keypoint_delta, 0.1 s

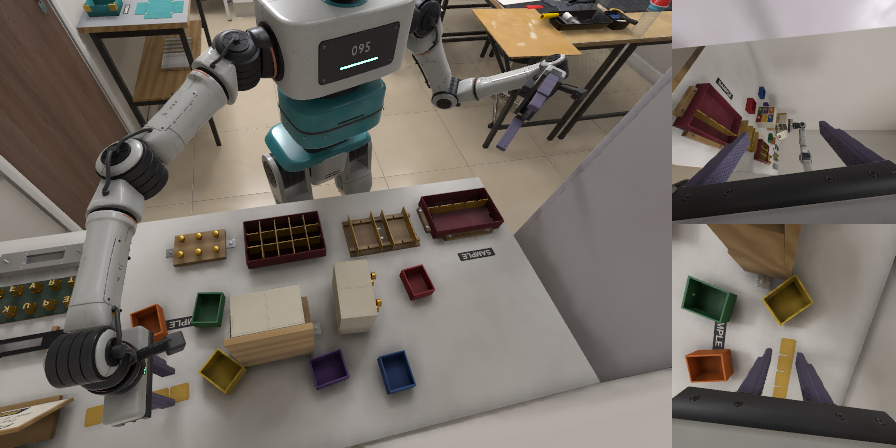R -288 697 88, 0 100 0, 26 0 -96, 44. L 462 505 634, -59 12 -80, 2 -99 -16, 128. Base. Camera 744, 4 83 56, 100 -5 0

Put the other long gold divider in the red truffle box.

R501501499498500505500500496 B500500500
